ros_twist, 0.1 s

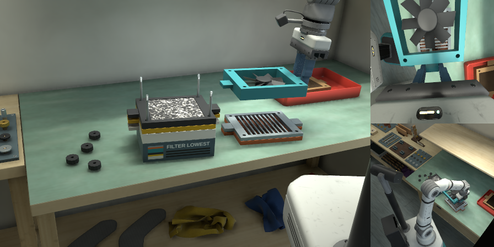R 451 133 946, -3 11 -99, 98 22 0, 32. Camera -539 426 1302, 90 0 -45, 1 -100 3

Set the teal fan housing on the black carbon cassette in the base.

twist: {linear: {x: -0.063, y: 0.123, z: 0.167}, angular: {x: 0.00, y: 0.00, z: 0.00}}
gripper: {position: 0.000}
